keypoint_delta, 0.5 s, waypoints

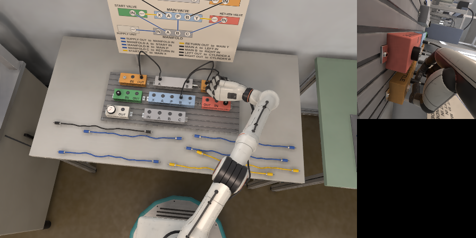R 178 1168 606, -28 46 84, -96 -6 -28, 0, tips 25 53 153, 27 81 156, 9 63 90, -14 60 80, -31 59 73. Base. Camera 1230, 0 95 32, 100 0 0

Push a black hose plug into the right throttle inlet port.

R499499500510499504492498498t500492502i498507501m500498516r500497513l501496512 B500500500
